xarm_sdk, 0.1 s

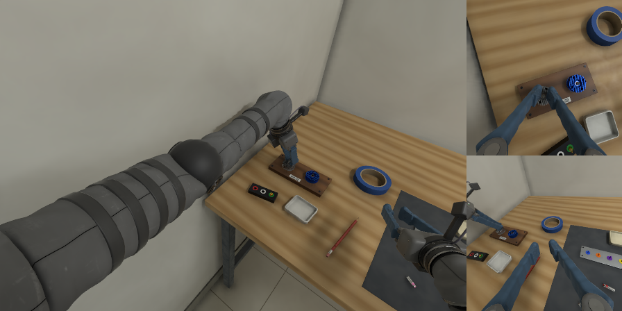R 563 -230 142, 87 13 -47, 14 -99 0, 22. L 767 38 53, 27 -31 -91, -74 -67 1, 12. Camera 119 35 639, 69 23 -68, 33 -94 1
right.set_servo_cartesian([563.2, -229.6, 141.7, -179.4, -61.8, 7.5])
right.set_gripper_position(151)
left.set_servo_cartesian([766.9, 38.4, 53.1, 179.3, -24.3, -47.6])
left.set_gripper_position(82)

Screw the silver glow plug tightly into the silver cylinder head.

right.set_servo_cartesian([563.1, -229.9, 141.7, -179.4, -61.8, 7.5])
left.set_servo_cartesian([768.6, 38.9, 53.5, 179.8, -19.6, -20.8])
